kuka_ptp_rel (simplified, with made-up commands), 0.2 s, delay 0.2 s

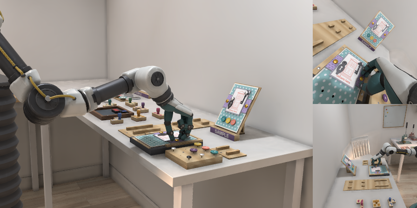R joints 21 29 84 22 -68 9, 544 -443 42, 0 -1 -100, 98 -21 0, 20, tips 14 30 124, 24 65 126, 6 64 125, -10 41 65, -21 39 59. Torso joints 354. Base. Camera -246 -1261 379, 64 74 -20, 76 -65 1

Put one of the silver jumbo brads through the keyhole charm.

PTP_REL {A1 -3.26, A2 2.02, A3 4.60, A4 -0.42, A5 2.23, A6 2.30}
GRIP(19.9)
SET_thumb({thumb_x 0.9, thumb_y 0.2, thumb_z 0.0})
SET_little({little_x 0.1, little_y 0.0, little_z 1.0})
